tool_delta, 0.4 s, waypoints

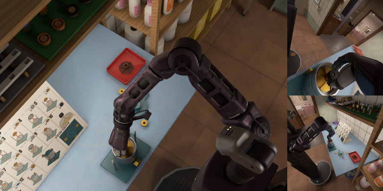R -64 1141 306, 0 100 -1, -24 -1 -97, 30, tips 13 18 104, 20 60 106, 5 60 106, -8 34 54, -18 33 49. Base. Camera 1305, 1 91 41, 100 -1 0

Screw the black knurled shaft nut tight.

R499498502501501431499t500500500i500500499m500500500r500500501l501500501 B500500500
